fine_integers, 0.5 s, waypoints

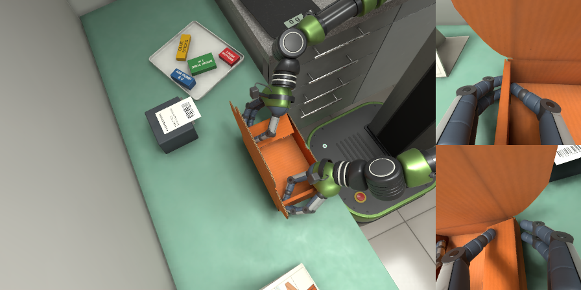R 518 -98 866, 68 12 -72, -4 -98 -20, 41, tips 0 -29 145, 12 28 146, -12 29 147. L 526 111 829, 83 2 -55, -5 -99 -10, 5, tips 0 10 144, 12 -13 146, -12 -11 145. Base. Camera 669 244 1656, -6 -40 -91, -90 42 -13
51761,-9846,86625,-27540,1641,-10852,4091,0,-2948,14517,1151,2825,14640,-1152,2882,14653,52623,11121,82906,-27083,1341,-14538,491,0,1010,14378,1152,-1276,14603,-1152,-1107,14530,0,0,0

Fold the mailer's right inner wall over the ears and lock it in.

51794,-10054,84058,-28464,527,-13544,325,0,-1324,14228,1151,1276,14392,-1151,1419,14405,52610,11113,81740,-27124,969,-15054,24,0,447,14128,1152,-464,14314,-1152,-526,14311,-14,-4,0
